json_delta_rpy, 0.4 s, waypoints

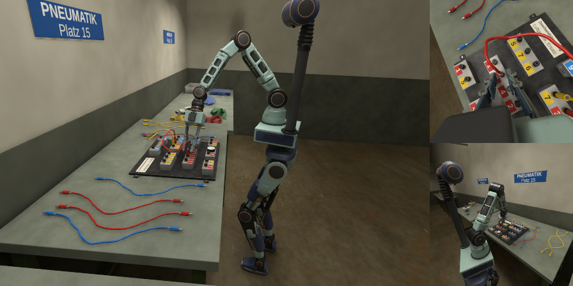R 363 419 972, -3 50 -87, 100 7 0, 28. Base. Camera -160 1370 1445, 35 -86 -38, -92 -39 4

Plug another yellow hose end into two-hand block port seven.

{"arm": {"position": {"x": 23.4, "y": -60.4, "z": 124.7}, "rotation": {"roll": -7.7, "pitch": -3.8, "yaw": 2.4}}, "base": {"forward": 0.0, "left": 0.1, "turn_left": 0.0}}
